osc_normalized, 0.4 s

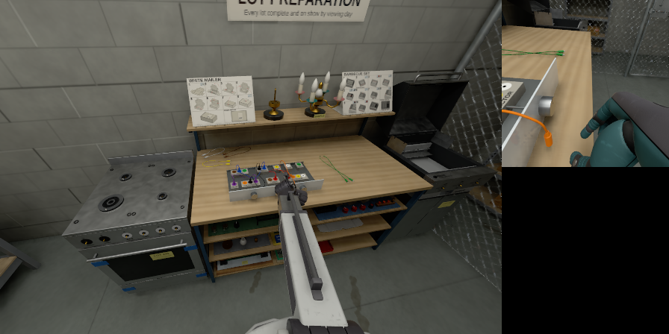R 662 -266 60, 52 -9 -85, -33 -94 -10, 7, tips 15 29 122, 15 66 122, 6 36 87, -8 31 78, -18 32 70. Base. Camera 38 150 825, 77 -18 -61, -23 -97 0

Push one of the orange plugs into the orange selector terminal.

[0.128, -0.037, -0.075, 0.016, 0.009, -0.028, 0.85, 0.000, 0.000, 0.000, 0.000, 0.000, 0.000, 0.000, 0.000, 0.000, 0.000, 0.000, 0.000, 0.000, 0.000, 0.000, 0.000, 0.000, 0.000]
